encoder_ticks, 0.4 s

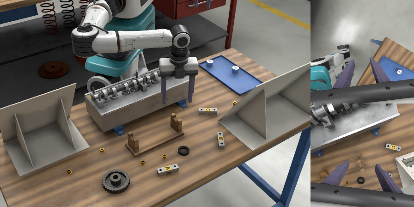R joints 109 76 -108 110 -85 88 -82, 402 -389 138, 0 1 -100, 91 42 0, 84. L joints 102 63 -80 131 109 -102 -19, 320 240 227, 0 0 -100, 100 1 0, 50. Torso joints 374. Base. Camera 717 -1449 995, -28 73 -62, 94 35 0
3285,2914,818,3294,1080,3054,1111,84,3213,2765,1141,3536,3283,886,1831,50,374,0,0,2048

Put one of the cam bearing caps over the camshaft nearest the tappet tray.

3215,2940,819,3064,1052,3008,765,84,3213,2764,1140,3536,3283,886,1832,50,374,0,0,2048
